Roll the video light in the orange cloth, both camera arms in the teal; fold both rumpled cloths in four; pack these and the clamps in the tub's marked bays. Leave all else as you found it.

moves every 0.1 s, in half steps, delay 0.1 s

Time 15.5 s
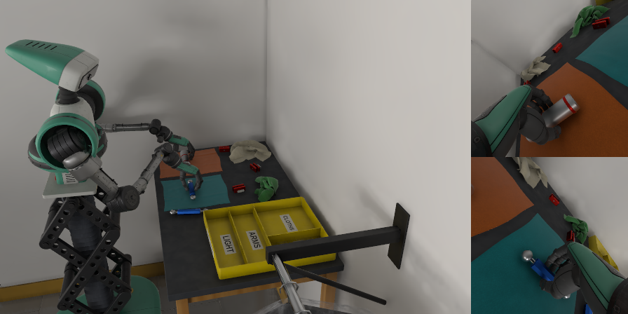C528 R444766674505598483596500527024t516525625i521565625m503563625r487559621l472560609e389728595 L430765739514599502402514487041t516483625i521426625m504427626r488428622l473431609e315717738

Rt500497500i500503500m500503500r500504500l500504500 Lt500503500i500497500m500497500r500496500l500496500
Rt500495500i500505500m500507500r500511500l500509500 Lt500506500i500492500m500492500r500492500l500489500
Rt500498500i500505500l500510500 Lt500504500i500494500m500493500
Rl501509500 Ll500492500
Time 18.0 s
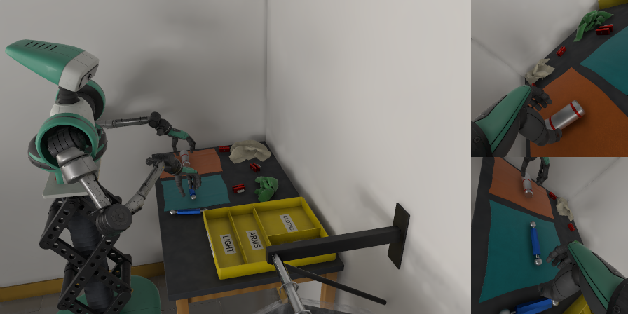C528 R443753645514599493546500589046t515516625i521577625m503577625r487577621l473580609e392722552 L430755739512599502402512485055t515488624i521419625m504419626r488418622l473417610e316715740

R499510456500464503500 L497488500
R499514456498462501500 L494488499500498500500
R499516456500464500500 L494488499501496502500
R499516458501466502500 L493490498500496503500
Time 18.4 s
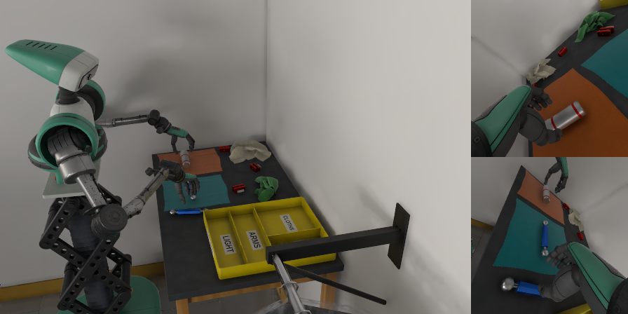C528 R443755636515599496521501598046t515516625i521577625m503577625r487577621l473580609e391715542 L429753739511599502402512483055t515488624i521419625m504419626r488418622l473417610e315714740

R498516461501470502500 L493490498
R500512470500476500500 L494492499500498500500
R500512477498482501500 L496494501500498500500
R500506487498490501500
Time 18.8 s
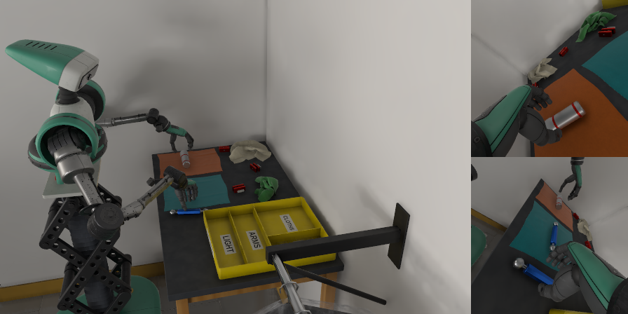C528 R442758629515599500502500600046t515516625i521577625m503577625r487577621l473580609e391711536 L428751738511599502402511482055t515488624i521419625m504418626r488418622l473417610e315714740

hold
hold
hold
R501516502
R504532499501498502500
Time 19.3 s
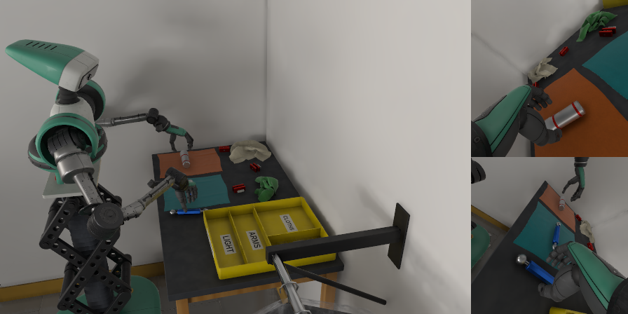C528 R442759628514599500499500600046t515516625i521577625m503577625r487577621l473580609e391710535 L428751738510599502402510481055t515488624i521419625m504418626r488418622l473417610e315714740

R504542499
R507538500
R504524499
hold
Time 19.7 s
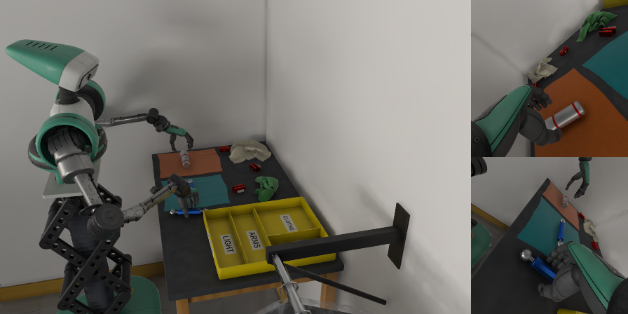C528 R444766628513599500498500600046t515516625i521577625m503577625r487577621l473580609e390712537 L428751738510599502402510481055t515488624i521419625m504418626r488418622l473417610e315714740

hold
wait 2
Rt500504500i500497500m501497500r500497500l500498500
Rt500506500i500495500m501495500r500495500l500496500
Rt500506500i500495500m500495500r500495500l500496500
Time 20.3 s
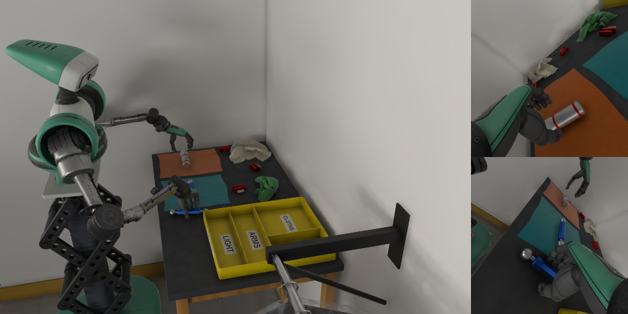C528 R444767627514599500498500600042t515518625i521576626m504575625r487576621l473578609e390712537 L428751738510599502402510481055t515488624i521419625m504418626r488418622l473417610e315714740

Rt500505500i500495500m500495500r500495500l500496500
Rt500505500i500495500m500495500r500495500l500496500
R500500500t500505500i500494500m500495500r500495500l500496500
Rt500505500i500494500m500495500r500495500l500495500
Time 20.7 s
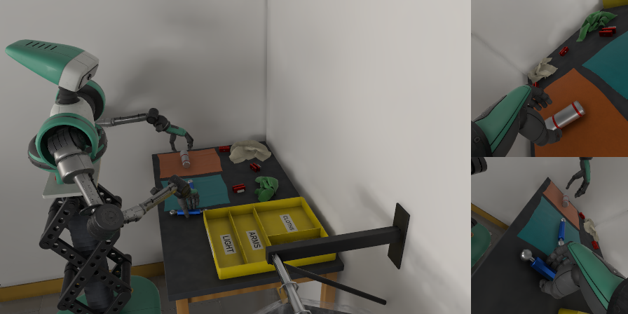C528 R444767628514599500498500600029t515525625i521569626m504569625r487569621l473573609e390712537 L428751738510599502402510481055t515488624i521419625m504418626r488418622l473417610e315714740

Rt500505500i500494500m500495500r500495500l500495500
Rt500501500i500499500m500495500r500495500l500495500
Rt500505498i500497499m500499499r500494500l500493500
Rt501514496i499493498m500498499r500497500l500494500
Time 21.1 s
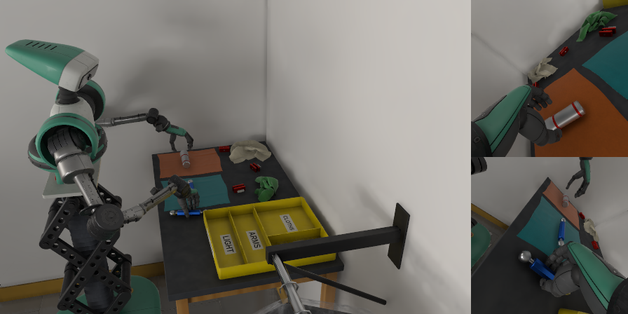C528 R444767628514599500498500600023t515526625i521565626m504564626r487564622l472567609e390712537 L428751738510599502402510481055t515488624i521419625m504418626r488418622l473417610e315714740

Rt502522493i499490497m500496498
Rt502523493i499489497m500495498r501497499
Rt501522493i500487496m500494498r501496499l500499500
hold
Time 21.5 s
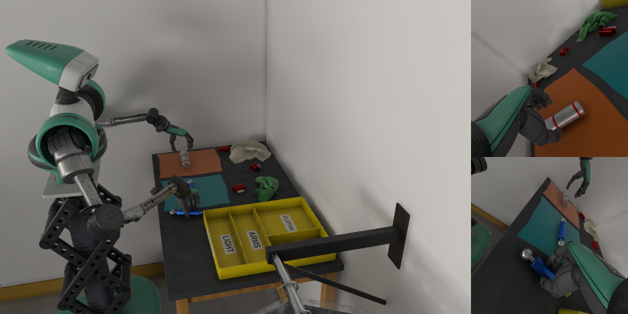C528 R444767627514599500498500600020t516529624i521565626m504565625r487563622l472562609e390712537 L428751738510599502402510481055t515488624i521419625m504418626r488418622l473417610e315714740

hold
R498474504500504500500
R498452507500508500500
R497446512502516499500
R493460518500524500500
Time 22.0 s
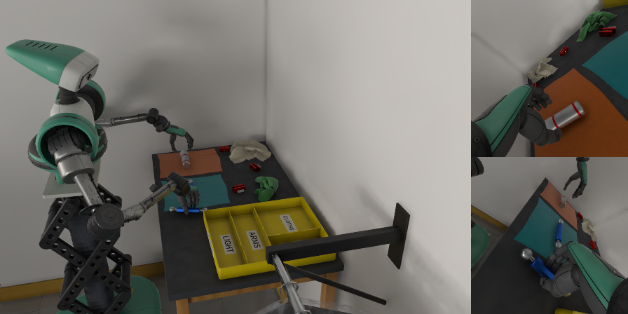C528 R443762628514599500501500600020t516529624i521565626m504564625r488563622l472561609e390711536 L428751738510599502402510481055t515488624i521419625m504418626r488418622l473417610e315714740

R489474526500530500500
R490480533500532500500
R488486537500532500500
R487488540500534500500
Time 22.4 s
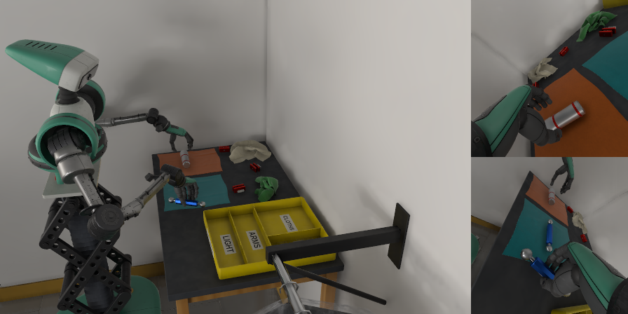C528 R442756633514599497520500598020t516529624i521565626m504564625r488563622l472561609e390713538 L428751738510599502402510481055t515488624i521419625m504418626r488418622l473417610e315714740

R485490544500534500500
R485490546500534500500t499521493r500496498
R485492546500534500500
R486494545500534500500
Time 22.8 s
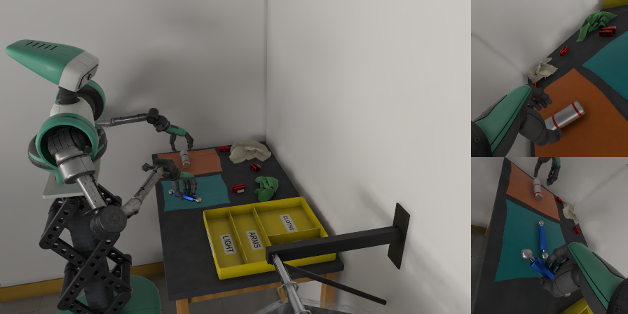C528 R439754641512599494543500590020t516529624i521565626m504564625r487562622l472561609e389720546 L428751738510599502402510481055t515488624i521419625m504418626r488418622l473417610e315714740

R490496543500534500500
R490498540500534500500r501498499
R490500537500534500500
R489502538500534500500e496520555
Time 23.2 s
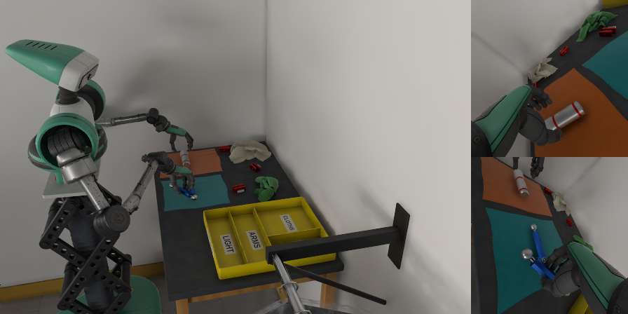C528 R437754650511599491563500577020t515529624i521565626m504564626r487562621l472561609e388726557 L428751739510599502402510481055t515488624i521419625m504418626r488418622l473417610e315714740

R490504537499534498500
R493506538499534498500
R492508536500534500500r500499500
R492510536500532500500
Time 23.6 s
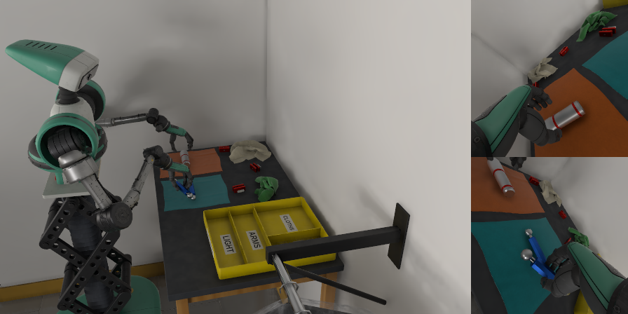C528 R435755657508599489580500560020t515529624i521565626m504564626r488562621l472561609e387730569 L428751738510599502402510481055t515488624i521419625m504418626r488418622l473417610e315714740

R492510536500532500500
R492512536500534500500
R492512533500532500500
R493514530500528500500
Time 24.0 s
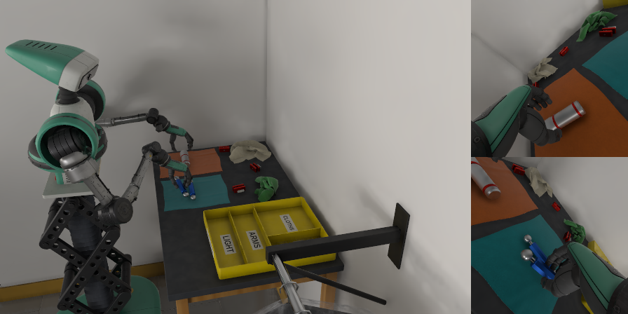C528 R433757664505599487592500539020t515529624i521565626m504565626r488563621l472561609e385732582 L428751738510599502402510481055t515488624i521419625m504418626r488418622l473417610e315714740

R495512524500522500500
R498508517500516500500
R499504508499510498500
hold
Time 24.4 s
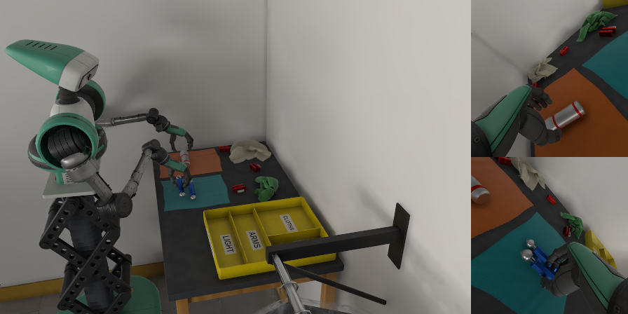C528 R432760670503599486597500523020t515529624i521565626m504565626r488563621l472561609e383732590 L428751739510599502402510481055t515488624i521419625m504418626r488418622l473417610e315714740

R500500500500500500500
R500498500
hold
R500504500
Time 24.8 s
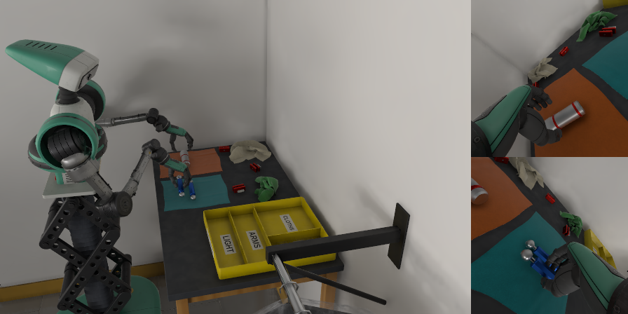C528 R432760670503599486598500522020t515529624i521565626m504565626r488563621l472561609e382732591 L428751739510599502402510481055t515488624i521419625m504418626r488418622l473417610e315714740

R500512500500498500500
R500520500
R500522500502496499500
R500522500
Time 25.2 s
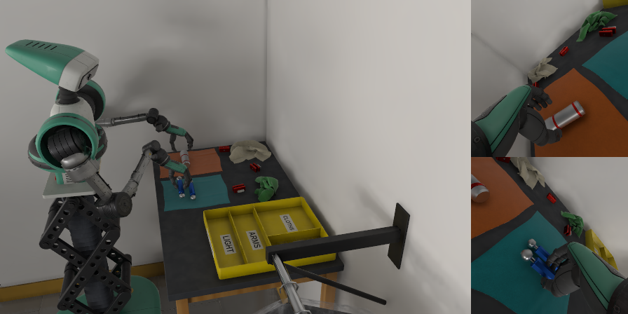C528 R432762670503599486597500523020t515529624i521565626m504565626r488563621l472561609e382732591 L428751739510599502402510481055t515488624i521419625m504418626r488418622l473417610e315714740

R500520500501496502500
R500516500
hold
hold
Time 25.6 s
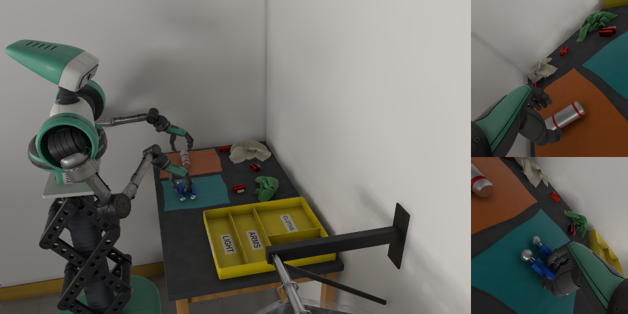C528 R432766670503599487597500525020t515529624i521565626m504565626r488563621l472561609e381733589 L428751738510599502402510481055t515488624i521419625m504418626r488418622l473417610e315714740

hold
Rt500511497i499494498m500497498r500499500
R497500500t501500500i500499500m500499500r500499500
Rt500499500i500501500m500501500r500501500l500501500
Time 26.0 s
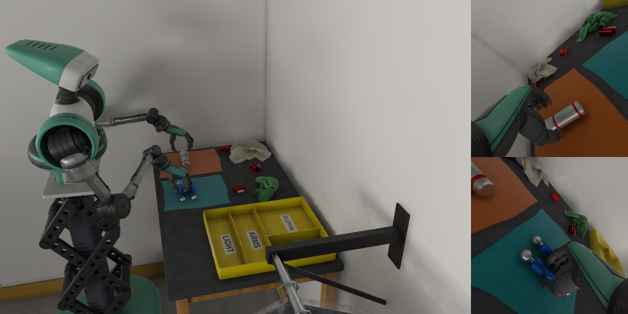C528 R432766670503599487597500525021t515529624i521565626m504565625r488563621l472561609e381733589 L428751739510599502402510481055t515488624i521419625m504418626r488418622l473417610e315714740

R497500500t500499500i500502500m500502500r500502500l500502500
Rt499499500i500502500m500503500r500503500l500503500
Rt499498500i500503500m500503500r500503500l500504500
Rt500497500i500503500m500503500r500503500
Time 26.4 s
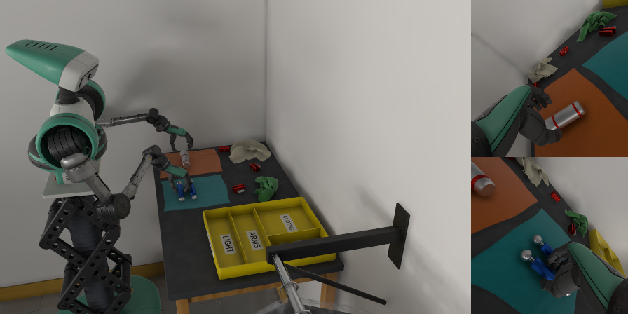C528 R432767670503599487597500525025t515527625i521567626m504567626r488565621l472563609e381733589 L428751739510599502402510481055t515488624i521419625m504418626r488418622l473417610e315714740

Rl500502500
hold
Rr500501500
Le503514488
